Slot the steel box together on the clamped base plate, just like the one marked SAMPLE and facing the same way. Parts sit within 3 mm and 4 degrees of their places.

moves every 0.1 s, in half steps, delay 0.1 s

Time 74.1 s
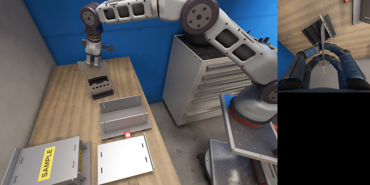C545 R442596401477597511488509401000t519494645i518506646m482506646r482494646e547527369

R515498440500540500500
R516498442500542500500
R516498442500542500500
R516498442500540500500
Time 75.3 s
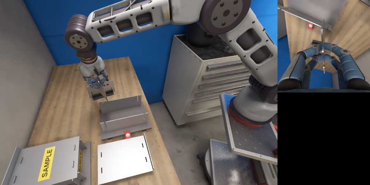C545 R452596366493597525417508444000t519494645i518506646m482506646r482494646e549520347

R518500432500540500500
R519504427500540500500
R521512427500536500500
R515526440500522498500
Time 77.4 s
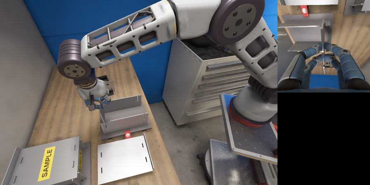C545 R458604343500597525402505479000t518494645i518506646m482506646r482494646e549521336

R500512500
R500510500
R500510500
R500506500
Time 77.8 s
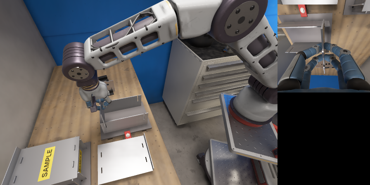C545 R458606343498597525402504478000t518494645i518506646m482506646r482494646e549521336

hold
hold
R500512498
R500526498
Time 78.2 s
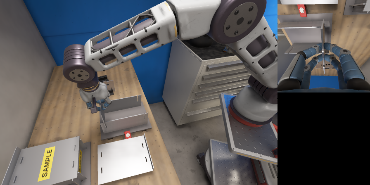C545 R458607343498597525402504478000t518494645i518506646m482506646r482494646e549521336

R500538498498500500500
R502536500
R500530500
R500526500
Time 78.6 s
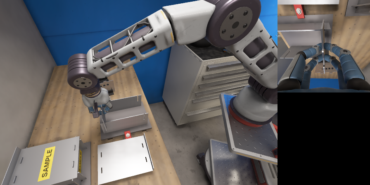C545 R458615343498597524402503478000t518494645i518506646m482506646r482494646e547523336

R500532500
R500540500
R500542500
R500534500
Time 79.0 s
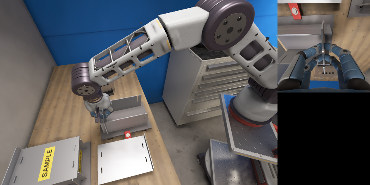C545 R458623343498597524402504478000t518494645i518506646m482506646r482494646e545526336

R500526500
R500520500
hold
hold
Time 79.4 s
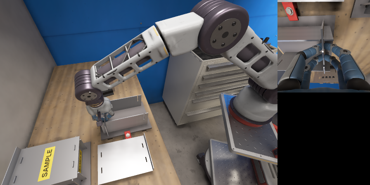C545 R458627343498597524402503478000t518494645i518506646m482506646r482494646e544527336

Rt500521488i500469479m500469481r500532479
Rt500507497i500488495m500488495r500512495
Rt500499500i500500501m500500501r500500501
Ri500501500m500501500r500499500
Rt500500499
Rt500500499i500500499m500500499r500500499
Rt500498499i500502499m500502499r500498499
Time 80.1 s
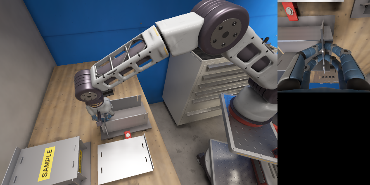C545 R458627343498597524402503478001t518491646i518508646m482509647r482492647e544527336

Rt500493500i500507499m500507499r500492499
Rt500489501i500511500m500511500r500489499
Rt500493501i500508501m500508501r500492500
hold
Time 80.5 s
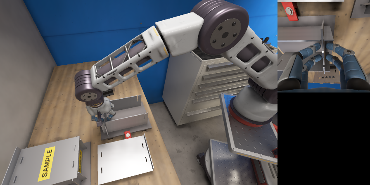C545 R458627343498597524402503478019t518482646i518517646m482517646r482483646e544528336

R500496500t500498501i500503501m500503501r500497501
R500476500t500495500i500505500m500505500r500495500
R500454500500502500500t500494500i500506500m500506500r500494500
R498428502498510500500t500496500
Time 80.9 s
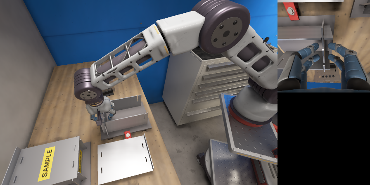C545 R458624343498597524402503478026t518479647i518521647m482521647r482479646e545527336

R496420511496522501500
R489434539494536501500
R483464562492546499500
R480490577492552499500
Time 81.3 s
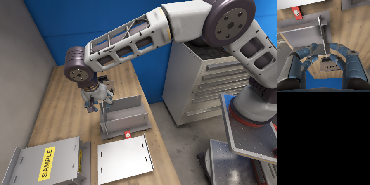C545 R457611348501598521400502496032t518476647i518524647m482524647r482476646e547524339

R480496577492554501500
R479500575493554503500
R481500573491554506500
R483500570491554506500
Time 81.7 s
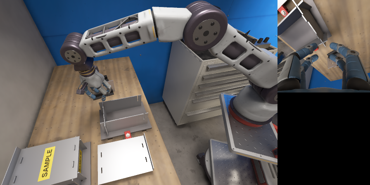C545 R453609363507599513406502533032t518476647i518524647m482524647r482476646e541531348

R483502570493554505500
R481502571493552507500
R481500573493552507500
R482500577495554507500
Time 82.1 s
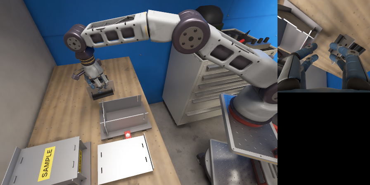C545 R449610377506600505424501565032t518476647i518524647m482524647r482476646e538539358

R480504577495554507500
R480512579498552509500
R480522577498548509500
R486534556499532506500
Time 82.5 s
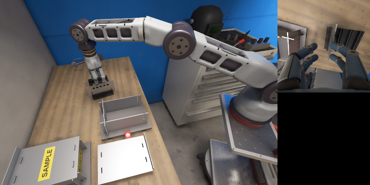C545 R445611393502600501454500589032t518476647i518524647m482524647r482476646e535550368

R492542532
R496530511
hold
hold
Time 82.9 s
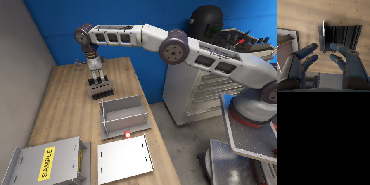C545 R443618399500600500463500593032t518476647i518524647m482524647r482476646e534559373

hold
R500500500
R500514500t500504500i500497500m500496500r500503500
R498538502t500506500i500495500m500495500r500504500
R496560503m500495500
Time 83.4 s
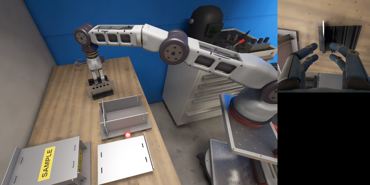C545 R443618399500600500462500593031t518477647i518524647m482524647r482476646e534559373

R496566503t500506500i500495500m500495500r500504500
R498558500t500506500i500495500m500495500r500504500
R500542500t500506500i500495500m500495500r500504500
R500524500t500506500i500495500m500495500r500504500
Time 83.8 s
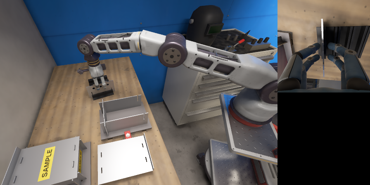C545 R442631399500600500462500593015t518486647i518517647m482517647r482482646e533562373

R500510500t500505500i500495500m500495500r500504500
R500502500t500506500i500495500m500495500r500504500
Rt500506500i500495500m500494500r500504500
Rt500501500i500495500m500494500r500504501
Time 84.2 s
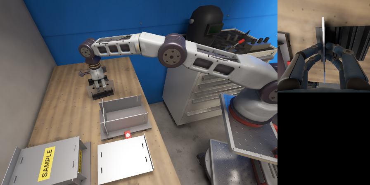C545 R442633399500600500462500593005t518491647i518512647m482512647r482485646e533563373

Ri500495500m500494500r500504500
Ri500495500m500499499r500505500
Ri500500499m500500499r500506500
hold
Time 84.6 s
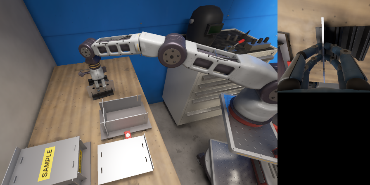C545 R442633399500600500462500593001t518491648i518507647m482508647r482490647e533562373

Rt500508496i500489495m500489495r500508496
Rt500519490i500472485m500472485r500523486
Rt500528482i500460472m500460472r500536473
Rt500530480i500459469m500459469r500539470
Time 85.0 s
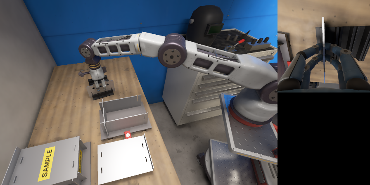C545 R442634399500600500462500593000t518493646i518506646m482506646r482493646e533563373

Ri500460471m500461471r500538471
Rt500529481
R500494500
R500470500
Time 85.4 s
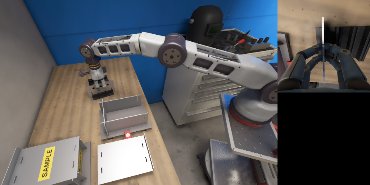C545 R442634399500600500462500593000t518493646i518505646m482505646r482493646e533563373

R500442500500500502500
R500410500501498504500
R502392500501494506500
R509394494501482504500
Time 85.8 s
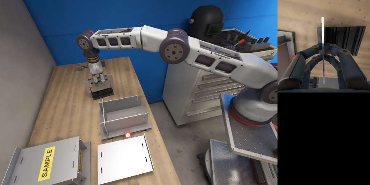C545 R442621399498600501461499592000t518493646i518505646m482505646r482493646e534558373

R518406488500470500500
R529430478499464494500
R539446468499462492500
R550466460499462494500
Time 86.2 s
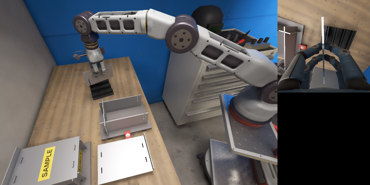C545 R447604396499600500443499582000t518493646i518505646m482505646r482493646e538546371

R557480457500460498500
R559490458500460500500
R559494458500460500500
R557496459500460500500
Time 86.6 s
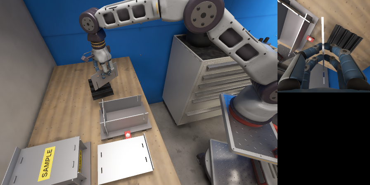C545 R458601388500600500423500564000t518493646i518505646m482505646r482493646e547526366

R557496457500460500500
R555498459500460498500
R555498459500460498500
R557496459500460500500
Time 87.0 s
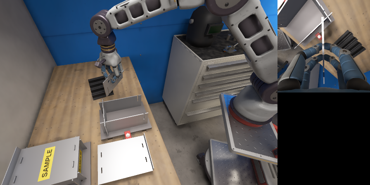C545 R470601379500600500408500539000t518493646i518505646m482505646r482493646e557512361

R559496456500460500500
R559496456500460498500
R559498455500460498500
R563496454498460500500
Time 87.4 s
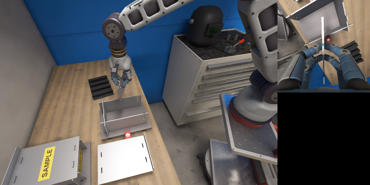C545 R483601369500600501400500509000t518493646i518505646m482505646r482493646e568501355

R565498453498460500500
R568502451500460498500
R568510449500464498500i500460470m500462472r500539470
R554524460500476500500
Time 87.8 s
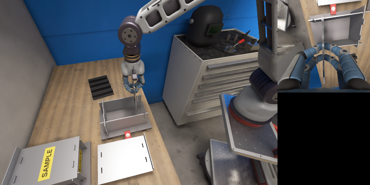C545 R495601361500600500401500484000t518493646i518505646m482505646r482493646e576495352

R536532473
R518524488
R508508497
hold
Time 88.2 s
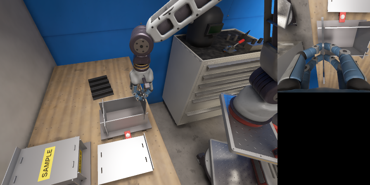C545 R502607356500600500403500477000t518493646i518505646m482505646r482493646e580493350

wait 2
R500500498
R499504496498500500500
R497508496
R498510498
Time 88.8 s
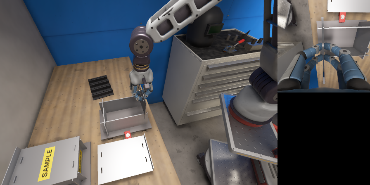C545 R501607356500600500403500477000t518493646i518505646m482505646r482493646e580493350

R500510500
R502510500
R500510500
R500508500
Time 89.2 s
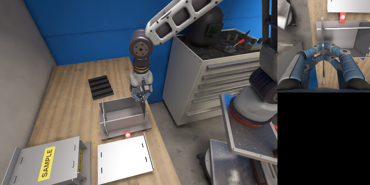C545 R501610355500600499403499477000t518493646i518505646m482505646r482493646e578494350

R500504500
hold
hold
hold
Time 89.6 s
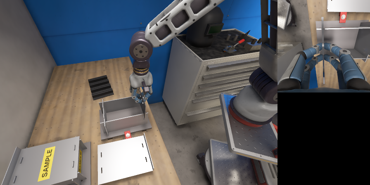C545 R501611355500600499403499477000t518493646i518505646m482505646r482493646e578494350

R500512500498498500500
R502526500
R502536500
R500534500
R500532500
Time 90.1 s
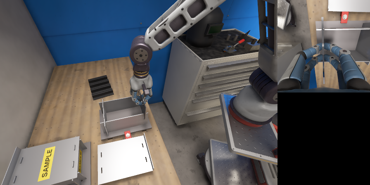C545 R501615355499600499403499476000t518493646i518505646m482505646r482493646e576495350

R500528500
R502530500
R500538500
R500542500
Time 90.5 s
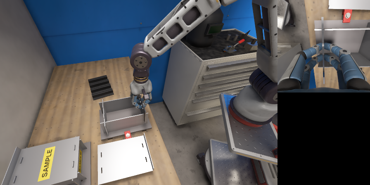C545 R501622355499600499403499476000t518493646i518505646m482505646r482493646e572498350

R500536500
R502528500
R500518500
R500510500
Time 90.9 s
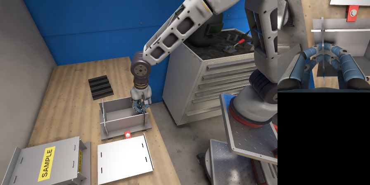C545 R501630355499600499403499476000t518493646i518505646m482505646r482493646e568501351

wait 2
Rt500515492i500477488m500479489r500523487
R500500500t500499500i500499500m500499500r500501500
Ri500501500m500501500r500499500
hold
Rt500500499i500500499m500500499r500500499
Ri500500499m500500499
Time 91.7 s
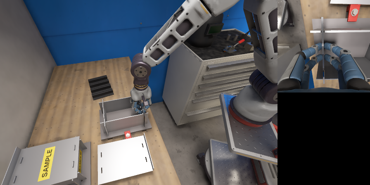C545 R501631355499600499403499476001t518491647i518508646m482507646r482490646e567501351

Rt500496500i500504500m500505500r500496500
Rt500491500i500511500m500511500r500491500
Rt500491500i500511500m500511500r500490500
Rt500495500i500507500m500507500r500494500
R500496500m500502501r500499501
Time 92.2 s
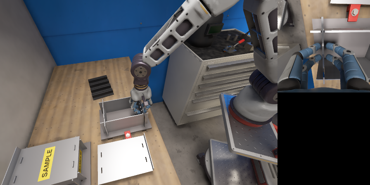C545 R501631355499600499403499476019t518482646i518517646m482517646r482482646e567501351

R500474500t500497501i500503501m500503501r500497501
R500448500500498500500
R500428500500488500500t500498500
R500424498500474498500r500499500
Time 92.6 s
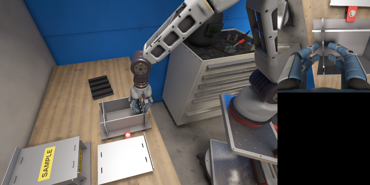C545 R501626355499600499403499476024t518480647i518520647m482519647r482480647e570499351

R499432494501456496500i500501500m500501500
R502446487501440494500
R502466475501432494500
R504478465501432496500
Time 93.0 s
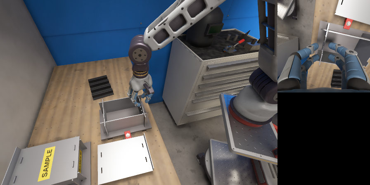C545 R501613354502600499414501450025t518479647i518521647m482521647r482479647e576495349

R504490458501432496500
R506496456503432495500
R505502458503432495500
R506500458503432495500
